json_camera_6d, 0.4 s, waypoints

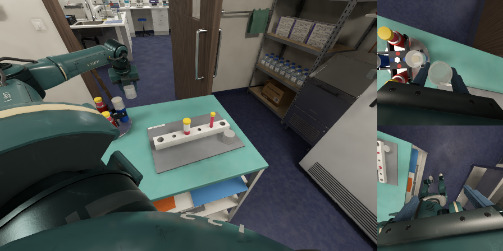R 313 -12 6, 0 73 68, 74 46 -49, 110. L -282 -170 708, -12 46 88, 93 -25 26, 49. Base. Head 42 43. Camera 550, 0 -73 -68
{"right": {"position": [0.313, -0.012, 0.006], "rotation": [0.670, -0.505, 0.544, 0.742, 0.457, -0.489], "gripper": 0.110}, "left": {"position": [-0.282, -0.170, 0.708], "rotation": [-0.336, -0.851, 0.404, 0.934, -0.248, 0.255], "gripper": 0.049}, "base": [0.000, 0.000, 0.000], "head": [0.734, 0.750]}

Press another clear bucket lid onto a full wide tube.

{"right": {"position": [0.313, -0.012, 0.006], "rotation": [0.670, -0.505, 0.544, 0.742, 0.457, -0.490], "gripper": 0.110}, "left": {"position": [-0.443, -0.185, 0.701], "rotation": [-0.436, -0.823, 0.364, 0.885, -0.319, 0.339], "gripper": 0.038}, "base": [0.000, 0.000, 0.000], "head": [0.732, 0.750]}
